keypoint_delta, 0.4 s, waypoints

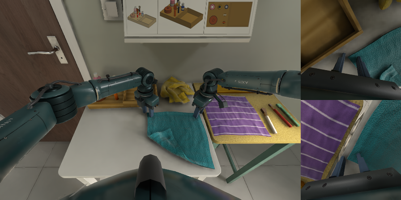R 234 524 421, -5 100 -5, -73 -7 -68, 34. L -11 524 425, 6 100 -5, 74 -8 -67, 34. Base. Head 0 46. Camera 538, 0 72 70, 100 0 0

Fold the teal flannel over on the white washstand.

R500501500475498477525502523 L500503500475503523525497477 B500500500
